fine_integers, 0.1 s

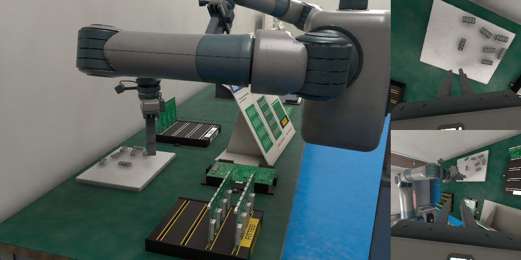R 510 -200 368, -2 71 -71, 1 -71 -71, 30. L 589 25 76, -1 -1 -100, 62 -78 0, 20. Base. Camera -68 1005 516, 44 -85 -30, -89 -46 1
51030,-20002,36777,-23552,-245,111,2977,58906,2482,7646,29648,10383,-236,1989,0,0,0

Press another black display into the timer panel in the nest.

51055,-20014,36737,-23559,-245,116,2976,65111,4437,7440,30915,5339,-4,1989,0,-1,0
